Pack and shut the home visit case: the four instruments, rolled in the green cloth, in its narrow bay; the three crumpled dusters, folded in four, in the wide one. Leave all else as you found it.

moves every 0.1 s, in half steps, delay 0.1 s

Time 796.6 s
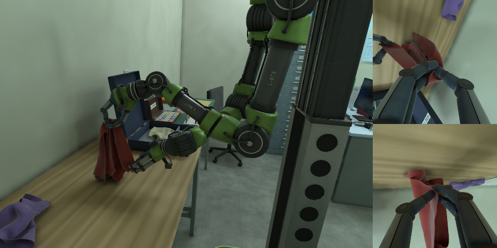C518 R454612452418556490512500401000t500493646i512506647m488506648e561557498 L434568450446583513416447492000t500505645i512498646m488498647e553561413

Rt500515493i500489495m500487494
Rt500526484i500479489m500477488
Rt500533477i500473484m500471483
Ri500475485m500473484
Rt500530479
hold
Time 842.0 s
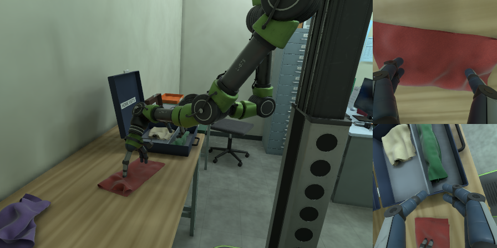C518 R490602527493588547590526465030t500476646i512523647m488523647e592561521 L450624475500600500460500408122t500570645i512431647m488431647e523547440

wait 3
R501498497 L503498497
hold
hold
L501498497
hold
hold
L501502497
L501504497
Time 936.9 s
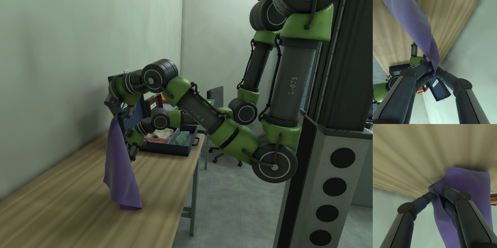C518 R442608456463576446586506449000t500496646i512504646m488504647e564561489 L449553428463577553409458497000t500503645i512497647m488497646e558562382

R547454550520488498500 L527504485496492495500
R549454548520488498500 L527504485494492495500
R549454548520490498500 L527504485494492495500
R548454546518490498500 L527504485494492495500
R547450542520492498500 L527504485496492495500
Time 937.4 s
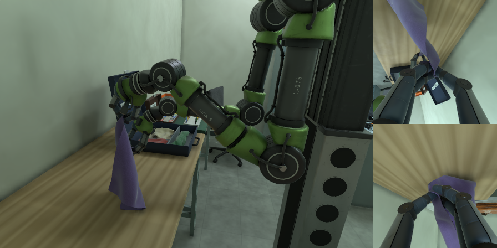C518 R451599466467583455590512457000t500496645i512504646m488504647e572561490 L454554425462579548408461493000t500503645i512497647m488497646e563562380

R548448537520492498500 L527504487496492493500
R548444533520492498500 L530506488496492493500
R549442529520492498500 L530506488496492493500
R548440527522494497500i500478487 L530506488496492495500
R550440524522494497500 L530506488498492494500
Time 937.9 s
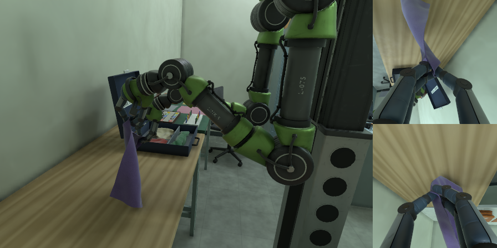C518 R460590473470589464592516463000t500497645i512503646m488504647e577562490 L458555422463582544407464490000t500503645i512497647m488497646e566561379

R550440524523494499500 L532506490498492492500
R549438522521494500500 L530506488498492492500
R548438520521496500500 L531506490496492493500
R547436515521496500500 L529506491496494493500
R545434511521498500500 L527506492496494493500
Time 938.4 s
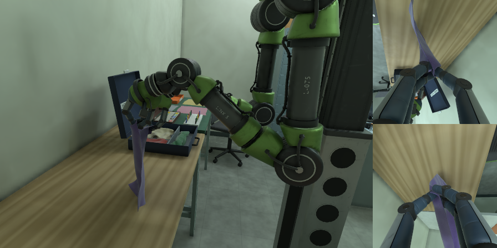C518 R469578478472593477593520470000t500497645i512503646m488504647e581562491 L464556420465584541406468485000t500503645i512497647m488497646e570561378

R544432507521498500500 L527506492498494492500
R544432505520498498500 L527506492498492494500
R541436504518498498500 L525506492498492494500
R537442503516500499500 L523504493496494495500
R528456504513500500500 L517504495
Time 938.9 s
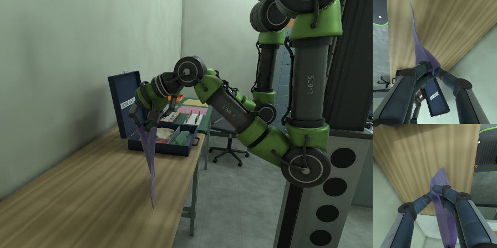C518 R478565480473596490594524474000t500497645i512503646m488504647e582562491 L469558418467586538406472481000t500503645i512497647m488497646e573560376

R520470502510500499500 L513502496497496497500
R511482503
hold
L503500497500500500500
hold
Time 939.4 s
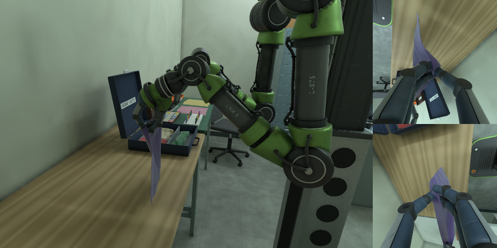C518 R482559480473596496594525476000t500497645i512503645m488505648e581562491 L471559418468588536406474479000t500503645i512497647m488497646e574560375

hold
L501498496
hold
hold
hold
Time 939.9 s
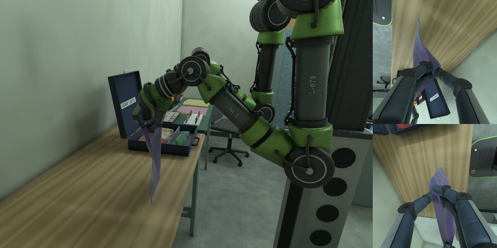C518 R482558480473596496594525476000t500497645i512503645m488505648e580562491 L471559418468587536406474480000t500503645i512497647m488497646e574560375

hold
hold
hold
hold
hold
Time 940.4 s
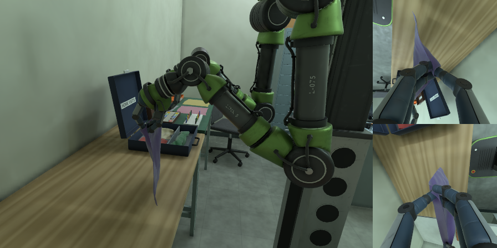C518 R482558480473596496594525476000t500497645i512503645m488505648e580562491 L471559418468587536406474480000t500503645i512497647m488497646e574560375

hold
hold
hold
hold
hold
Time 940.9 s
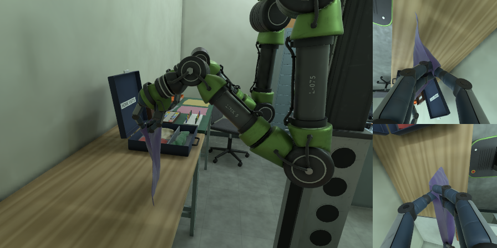C518 R482558480473596496594525476000t500497645i512503645m488505648e580562491 L471559418468587536406474480000t500503645i512497647m488497646e574560375

hold
hold
hold
hold
hold
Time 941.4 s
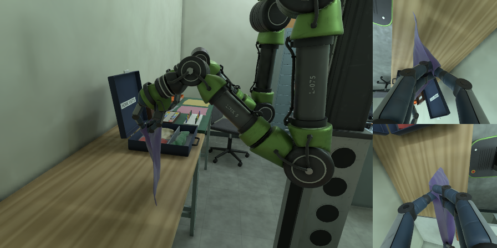C518 R482558480473596496594525476000t500497645i512503645m488505648e580562491 L471559418468587536406474480000t500503645i512497647m488497646e574560375

hold
hold
hold
hold
hold
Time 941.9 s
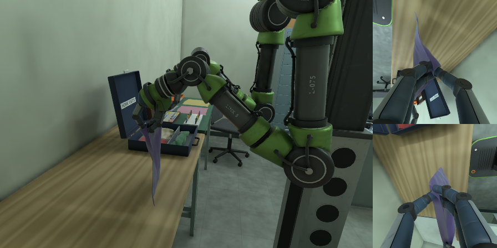C518 R482558480473596496594525476000t500497645i512503645m488505648e580562491 L471559418468587536406474480000t500503645i512497647m488497646e574560375

R497504503 L497502499
R490510503 L492508501499498498500
R480520504499500498500 L480518504499498496500
R468528504498500494500 L470528505500498494500
R456536506498500492500 L456536508500500494500
R446542507498500492500 L449540510502500493500
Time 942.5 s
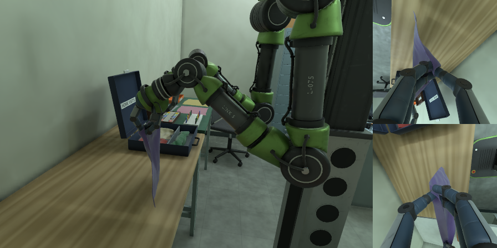C518 R478562481475597496594523476000t500497645i512503645m488505648e577562490 L468562419470588536405476479000t500503645i512497647m488497646e571561377

R440544509498500494500 L442542510502500493500
R438546509498500494500 L440542511502500493500
R440546511498500494500 L440544509500500494500
R442546510498500494500 L442544508500500494500
R445546511 L442546508
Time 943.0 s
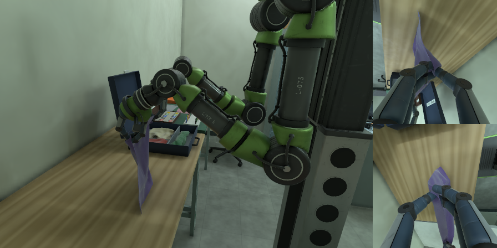C518 R467570482479598494595519476000t500497645i512503645m488504648e570561489 L458570421474589537404481479000t500503645i512497647m488497646e563562380

R444548509499500496500 L444548507501498496500
R446550509 L446550509
R448552508499500496500 L448550508501498497500
R449552510 L448552508501500497500
R449552510 L448552508
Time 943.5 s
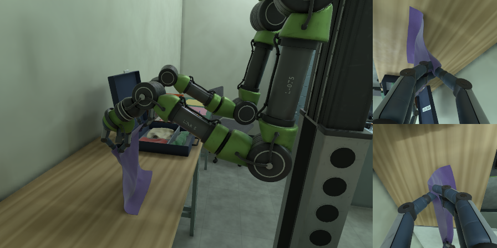C518 R456580484483598493596515476000t500497645i512503645m488504647e562560489 L446580423477590538404484479000t500503645i512497647m488497646e554562383

R449552510 L448552508
R451552509500502500500 L448552508
R451552509 L450552508
R450554508500500500500 L450552508
R450554508 L452554507
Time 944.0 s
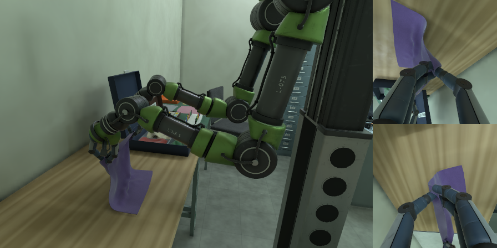C518 R445591486484599493596514475000t500497645i512503645m488504647e555559489 L435591425478590538403485479000t500503645i512497647m488497646e546561385

R450554508 L450554508
R451552509 L450554508
R452554509501500502500 L450552508
R452552509501500504500 L452552507499500503500
R452554509502500506500 L452552507499500504500
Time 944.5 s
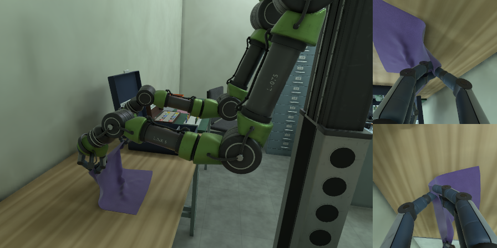C518 R434602487484599493596513476000t500497645i512503645m488504647e546556489 L424602427478590538403485479000t500503645i512497647m488497646e537559387

R452554509502500508500 L452552507498500507500
R451554509502500508500 L452554507498498507500
R451554509503500510500 L451554509499498509500
R449552510501502510500 L449552510499500511500
R451550509502500512500 L448550508498500513500
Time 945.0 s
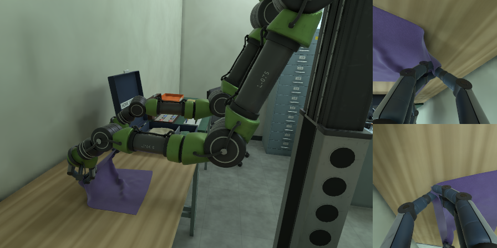C518 R424614489481598494595517476000t500497645i512503645m488504647e538553490 L414613428475589537404482479000t500503645i512497647m488497646e528556389

R450548508502500514500 L448548508496500514500
R452542507505500515500 L452542507496498514500
R456534508505500515500 L456534508496500514500
R466524506504500513500 L466524505498500513500
R476514503503500510500 L476514503
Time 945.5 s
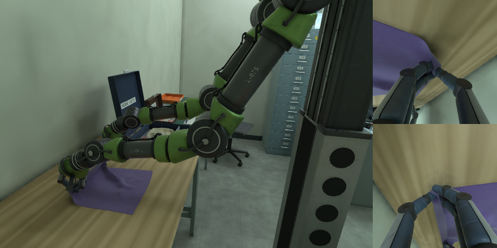C518 R412624491471596497593527476000t500497645i512503646m488505647e526547490 L402624430467587535406472479000t500503645i512497647m488497646e516551393

R488506502 L488506502498500507500
R496500501501500504500
hold
hold
hold
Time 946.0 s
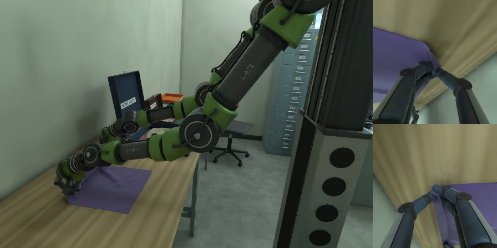C518 R410626492468595498592530476000t500497645i512503646m488505648e524546490 L399625431463586535407469480000t500503645i512497647m488497646e514549394

hold
R506494500501500502500 L506494498501500502500
R510488499502500506500 L511488496499500504500
R522482497503500510500 L522480497499500509500
R532476494502500512500 L532474496498500513500
R546476494502500514500 L546474494497500516500
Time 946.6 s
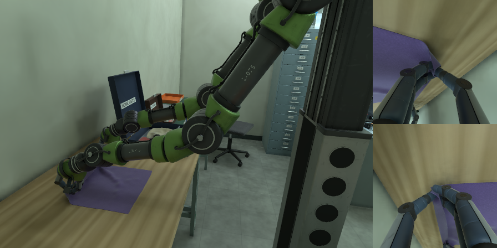C518 R411625491466594498592533476000t500497645i512503646m488505648e527547489 L400624431462586535408467480000t500503645i512497647m488497646e516551393

R554478491502500514500 L556478491497500516500
R562482491504500513500 L564482490496500514500
R566486490504500513500 L566486490498500513500
R568492491504500511500 L568492489497500511500
R568496489504500511500 L570496488499500511500
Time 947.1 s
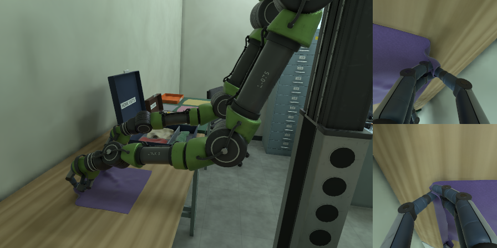C518 R422620490457590500588542477000t500497645i512503646m488505647e548557489 L412620429453582533412457481000t500503645i512497647m488497646e535558389

R568498489503500510500 L570498488499500509500
R568500489502500508500 L570500488498500507500
R568502491500500506500 L570502488498500507500
R568502489500500506500 L570504488498500507500
R568504489502500506500 L568504489498500507500
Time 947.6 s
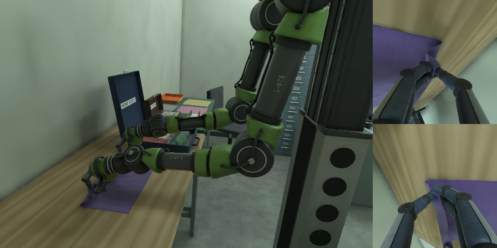C518 R435620487451587502585548478000t500497645i512503646m488505647e563561489 L426620427448580531414452482000t500503645i512497647m488497646e550561384

R566504490502500506500 L566504490500500506500
R564506490502500506500 L563506488500500506500
R560508491502500506500 L562508489
R556510491502500506500 L558510490499500504500
R552512492 L554512491499500504500
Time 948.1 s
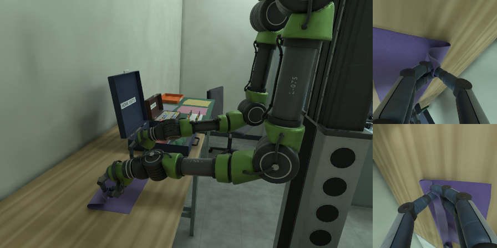C518 R447621485448586503583551478000t500498645i512503646m488505647e574562490 L437621425445578531416449482000t500503645i512497647m488497646e560562381

R550514492501500504500 L550512492499500504500
R550516492 L549514491499500504500
R546514492501500504500 L546512492
R540510494 L542512493499500503500
R532508496 L532508494499500503500
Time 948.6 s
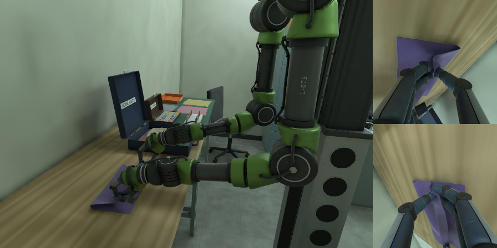C518 R458624484446584503582553479000t500498645i512503646m488505647e584561492 L448624423443576531418446482000t500503645i512497647m488497646e570561377

R522506497 L522506497
L512502498
hold
hold
hold
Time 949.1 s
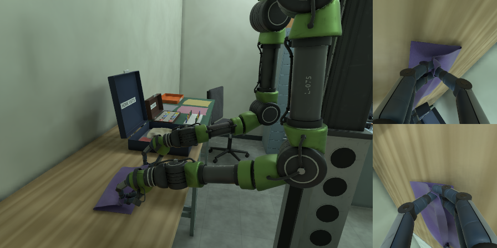C518 R461626483446584503582554479000t500498645i512503646m488505647e586561492 L452625422443576530418446482000t500503645i512497647m488497646e571561376

hold
Rt500526482i500480489m500477486 Lt500473482i500524486m500520488
Rt500512492i500492495m500490493 Lt500488492i500510493m500507495
Rt500492499i500508500m500506498 Lt500508499i500492498m500491500
Rt500484501i500514501m500513499 Lt500517501i500485499m500485501
Rt500482501i500515501m500514499 Lt500520501i500483499m500483501
Rt500486502i500512501m500511501 Li500486501
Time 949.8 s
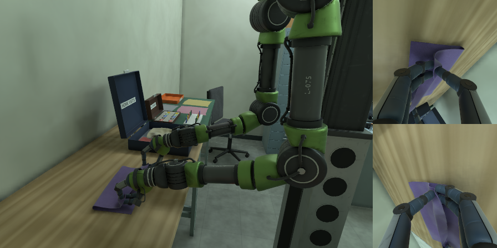C518 R461626483446584503582554479012t500485645i512514646m488514646e586561492 L452625422443576530418445482013t500516645i512486646m488485646e571561376

Rt500495500i500505500m500505500 Lt500505500i500495500m500495500
Ri500501500m500500501
Rt500501500i500499500 Li500501500m500501500
Rt500501500
Ri500499500
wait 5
R504498499 L503498497
R508498499 L505498496
R512496498 L506496494
R516494499 L508494491498498501500
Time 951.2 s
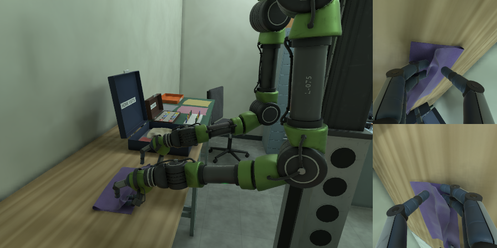C518 R461626483446584503582554479020t500481645i512518646m488518647e587561492 L452625422443576530418445482023t500521645i512480646m488481646e572561376

R520492498 L510492486497496499500
R525490498 L512490484495494497500
R527488500501502497500 L513486481495492497500
R528482502503504495500 L514482479494490495500
R528478504506508492500 L514478479495488491500
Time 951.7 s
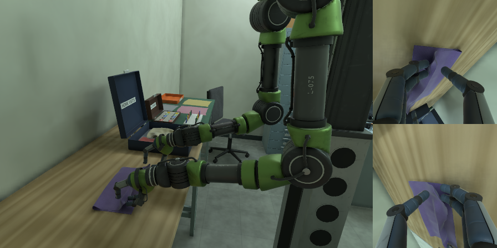C518 R465624483446584504582553479020t500481645i512518646m488518647e591561493 L454624419443578527418446481023t500521645i512480646m488481646e575560374

R531474505507508487500 L513474481494486487500
R531470511510512484500 L509470489493482483500
R531464518511514482500 L505466494491478480500
R533458525514516477500 L499460503493476477500
R535454531515516474500 L494456508493474473500
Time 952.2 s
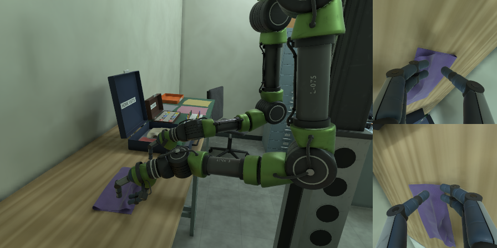C518 R471619485453588511584548476020t500481645i512518646m488518647e593560494 L455619416447583518416452474023t500521645i512480646m488481646e575560373

R534452533519516473500 L493456513495472470500
R534454535519516473500 L491456518497470470500
R532456534519516475500 L491460524497468470500
R532460534518516477500 L486462530497466471500
R529464533519516479500 L484466535495464472500
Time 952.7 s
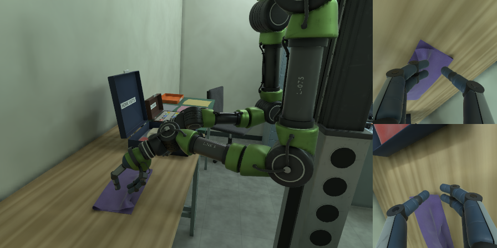C518 R478610492471592526589536471020t500481645i512518646m488518647e593560494 L454611418462592506415467459023t500521645i512480646m488481646e565561378

R527468533519516479500 L482470537497462471500
R525472532517514482500 L482472537498464475500
R524476528516512484500 L486474534499468477500
R519482521513508488500 L489480526499476484500
R513486515510506493500 L493486517500484487500
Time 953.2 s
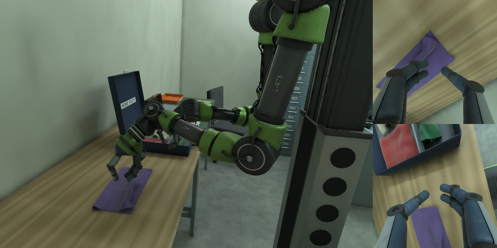C518 R484604499488591540590527465020t500481645i512518646m488518647e589561494 L450605425480598497424482438023t500521645i512480646m488481646e545560391

L497492509500490494500
hold
hold
hold
hold
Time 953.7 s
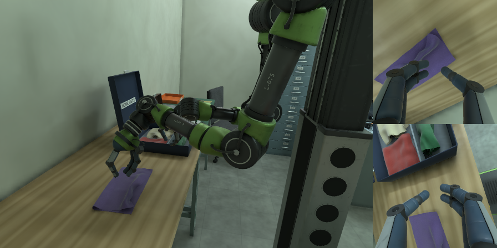C518 R485602501491590544590526465020t500481645i512518646m488518647e589561494 L450604427484599495427485433023t500521645i512480646m488481646e542560393

hold
hold
L499500498
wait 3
L503500501t500505500i500495500m500495500
L501500504499496498500t500513500i500486500m500486500
L500502506499494498500t500521500i500479500m500478500
L499504511501490497500t500526500i500474500m500474500
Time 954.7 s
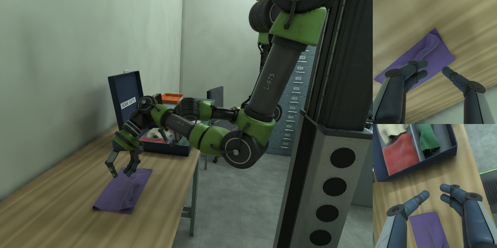C518 R485602501491590544590526465020t500481645i512518646m488518647e589561494 L449604427485599495427485433031t500525645i512476646m488477646e542559393

L498506513501486497500t500528500i500472500m500472500
L499506515501484497500t500528500i500473500m500471500
L497508518501482497500t500521500i500479500m500477500
L497508518501482497500t500514500i500486500
L499510517501482497500
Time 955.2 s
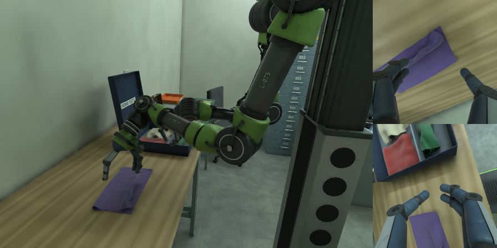C518 R485602501491590544590526465020t500481645i512518646m488518647e589561494 L449605430487599494435487425114t500566646i512436647m488434647e537558397

L497508518501482497500
L499508517503482497500
L497508518503482497500
L497508518503482497500
L497508518501482497500
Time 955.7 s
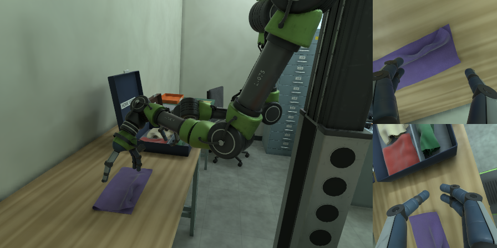C518 R485602501491590544590526465020t500481645i512518646m488518647e589561494 L448607434489599494443489418122t500571646i512431647m488431647e534556400

L497508518501482497500
L499508517501482497500
L497508518503482497500
L499508517503482497500
L497508518503482497500
